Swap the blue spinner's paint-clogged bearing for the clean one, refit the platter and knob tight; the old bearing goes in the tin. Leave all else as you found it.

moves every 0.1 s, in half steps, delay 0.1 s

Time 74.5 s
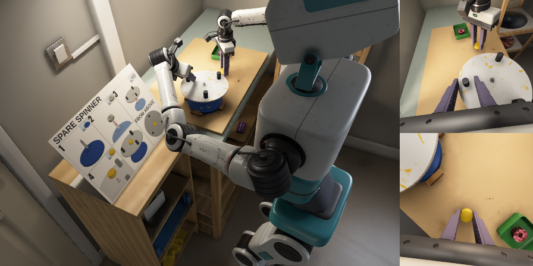C548 R524721547500600500476500597033e596643528 L483698508529577557589500455043e482671401

R495396488500498500500e498454496 L462472426500500500506e469518448
R486398471500494500500 L461474422e469514446
R473418448500492498500 L460476424500500500511
R462444426500490498500 L462478426
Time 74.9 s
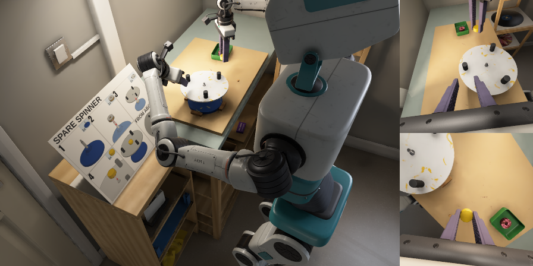C548 R522697542499600500473500596033e594633526 L474691490528576558590501456046e473675387

R455470409500486500500 L468482434
R452488403500486500500 L475486450498502498500
R450498401498486500500 L484492469
R450500401498486500500 L493496488
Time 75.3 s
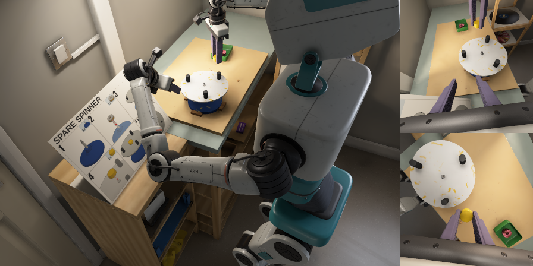C548 R513691525500600501465499594033e588630525 L468688478528576558590500455054e470676379

R451500405498486500500
R455502413500486502500e445486477
R466514434500490502500
R482528463500494500500
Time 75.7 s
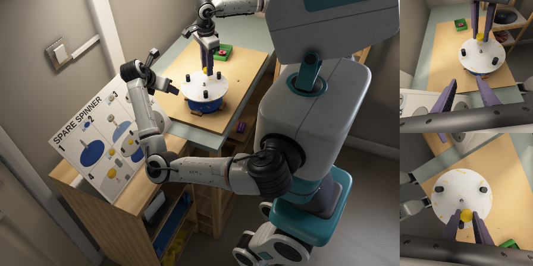C548 R502691505500600500455500589033e576628520 L467687477529577557589500455054e470675378

R493532486498498500500
hold
hold
hold
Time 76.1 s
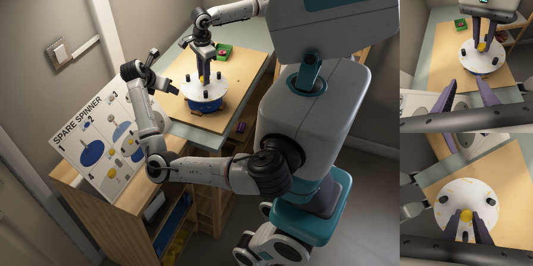C548 R500696500500600500453500588033e572630519 L467687477529577557589500455054e470675379

hold
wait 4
R500506500
R500512502 L498500500
R502514502
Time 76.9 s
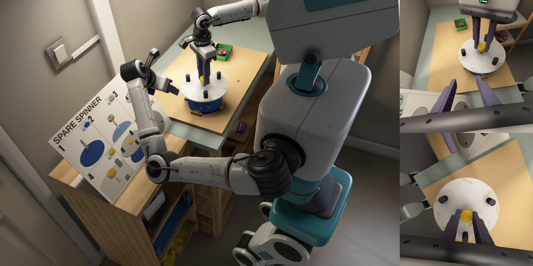C548 R500697500500600500453500588033e572630519 L467687477529577557589500455054e470675379

R502512500
R500512498
R500512500500502500500
R500508500500514500500
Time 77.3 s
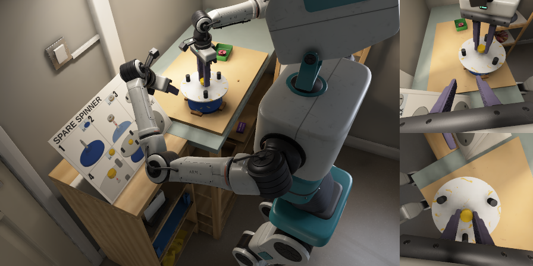C548 R500699500500600500453500588033e572631520 L467687477529577557589500455054e469675379

R500504498500534500500
R500504498500560500500
R500502498500582500500
R500502498500590500500
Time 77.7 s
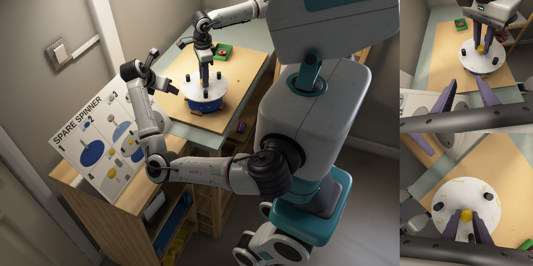C548 R500700500500600500485500599033e572631520 L467687477529577557589500455054e469675379

R500502498500594500500e502490498
R500502498500596500500
R500502498500598500500
R500502498500598500500
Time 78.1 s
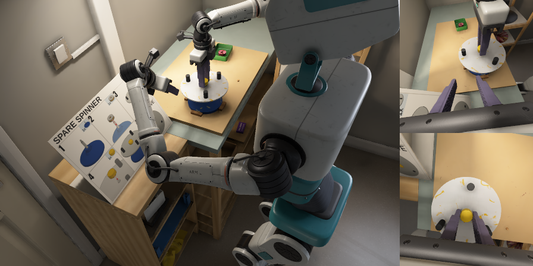C548 R500700500500600500553500585033e572629519 L467687477529577557589500455054e469675379

R502502500498598500500e500486496
R502502500498598500500
R502500500500598500500
R502500498500598500500 L502500502
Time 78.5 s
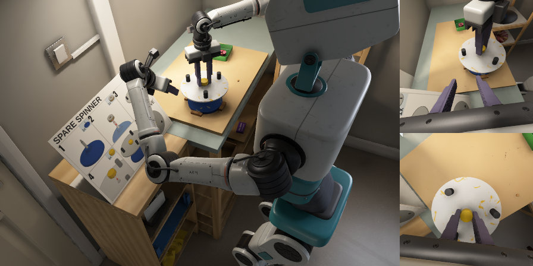C548 R500700500500600500596500527033e573627519 L467687477529577557589500455054e469676379

R502500498500598500500
R502500498498598500500
R502500498498598500500
R502500498500598500500
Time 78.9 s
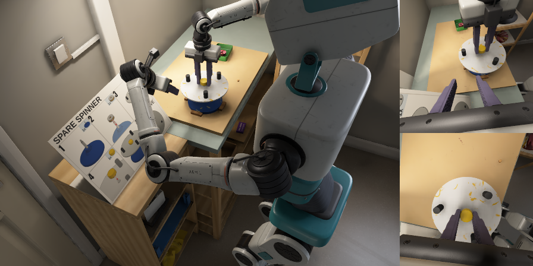C548 R500700500500600500589500455033e573625518 L467687477529577557589500455054e469675379

R502500498500592500500e498482494
R502500498498558500500
hold
hold
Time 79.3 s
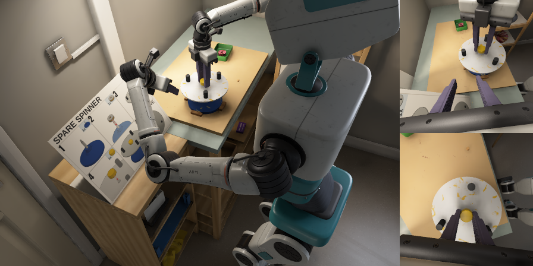C548 R500700500500600500554500416033e572622517 L467687477529577557589500455054e470675379

R502500498500500498500
hold
hold
R502500498500498500510
hold
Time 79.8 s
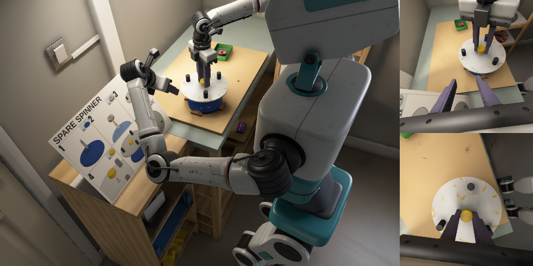C548 R500700500500600500554500416033e572622517 L467687477529577557589500455054e470675379

hold
hold
R500498500500492500500
R500498502500454500500
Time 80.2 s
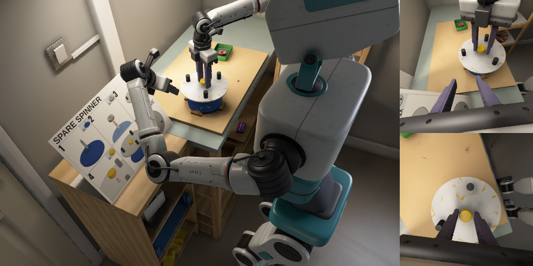C548 R500700500500600500554500416043e572622517 L467687477529577557589500455054e470675379

R500500502500414500500
R500500502500396500500
R500500500500392500500
R500500500500390500500
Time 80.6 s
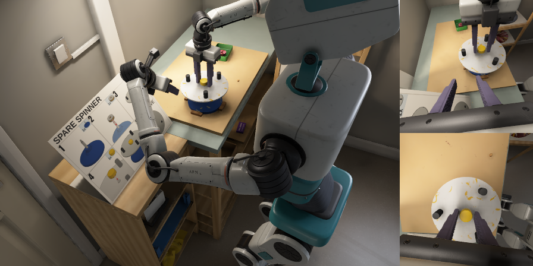C548 R500700500500600500589500455043e573625518 L467687477529577557589500455054e470675379

R500500500500390500500
R500500500500390500500e500506502
R500500500500392502500
R500500500500392502500
